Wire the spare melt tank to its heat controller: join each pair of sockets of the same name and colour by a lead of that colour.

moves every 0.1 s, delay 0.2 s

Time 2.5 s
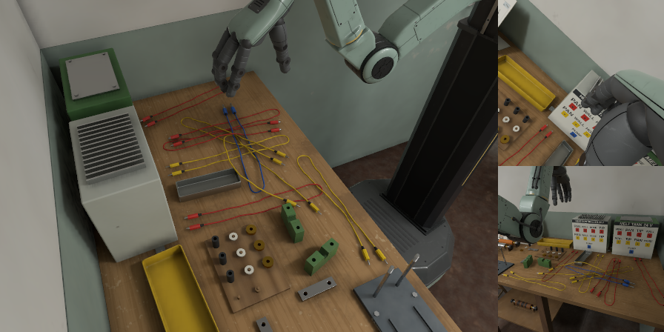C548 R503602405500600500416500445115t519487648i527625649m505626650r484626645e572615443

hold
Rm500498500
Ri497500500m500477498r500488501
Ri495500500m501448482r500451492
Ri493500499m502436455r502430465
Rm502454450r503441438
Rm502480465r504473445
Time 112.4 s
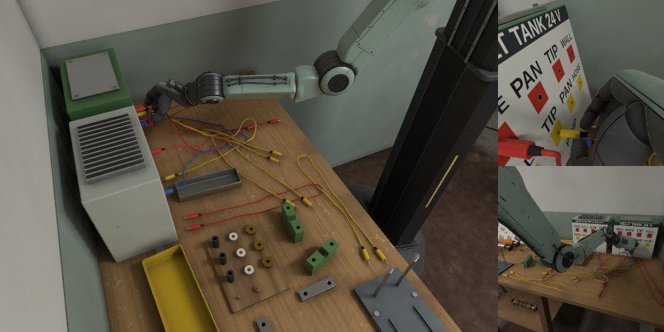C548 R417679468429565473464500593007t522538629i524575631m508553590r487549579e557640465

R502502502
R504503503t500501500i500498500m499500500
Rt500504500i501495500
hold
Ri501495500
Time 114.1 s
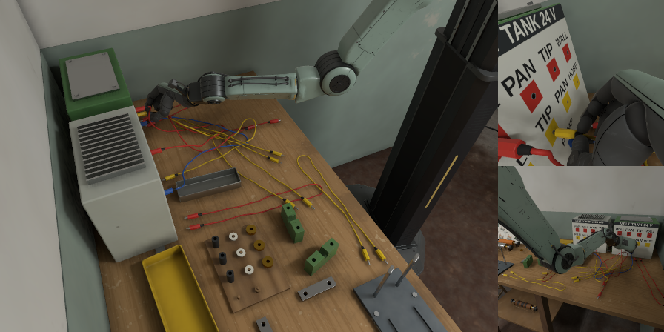C548 R418680469429565473464500593000t523544629i525566631m508553585r487549575e558640466

Rm501500496r500501497
hold
R500499499m500500497r500501497
R500498499
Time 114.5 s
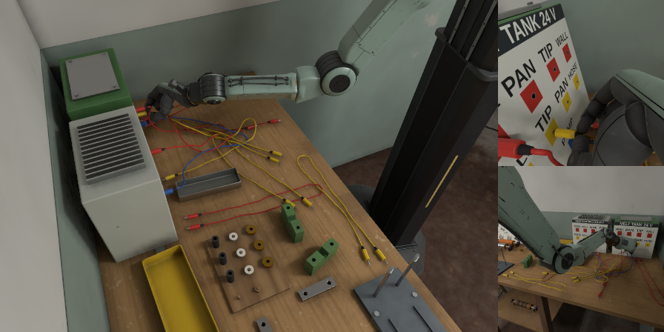C548 R418680469429565473464500593000t522544629i525566631m508553580r487550571e558640466

R500498499m500501498r500501498
hold
hold
hold
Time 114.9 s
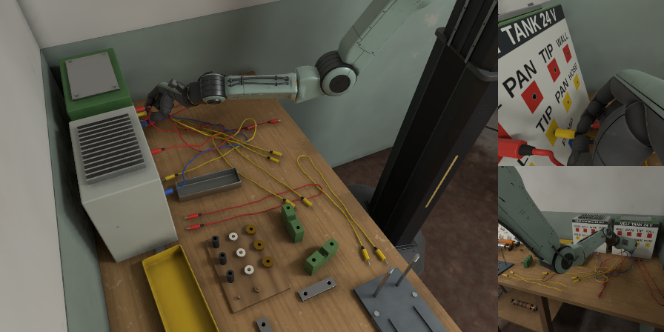C548 R419680468429565473464500593000t522544629i525566631m508553577r487551568e558640466

R497499498
R495499498
R493499497
R492500496
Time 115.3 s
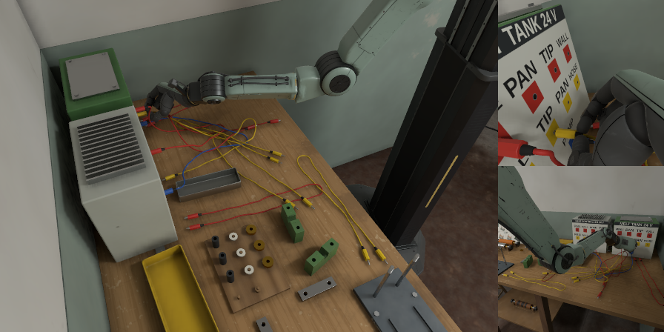C548 R418679468429565473464500593000t522544629i525566632m508554576r487551568e558640465

R491499495
R490499494
hold
hold
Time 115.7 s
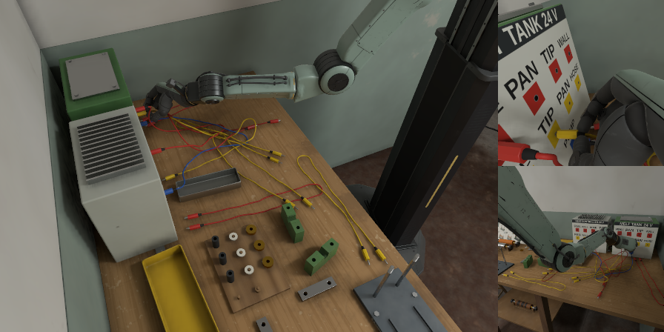C548 R417680469429565473465500594000t521544629i526565630m508554576r487551568e556639465

R491500493
R491501493
hold
hold
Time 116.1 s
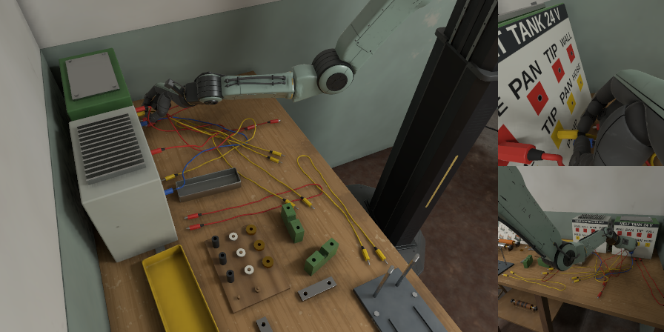C548 R416680468429564473465500594000t520544629i526565630m508554576r487551568e555639465

R496500497
R499500499
R500500500
R500500500500500500500
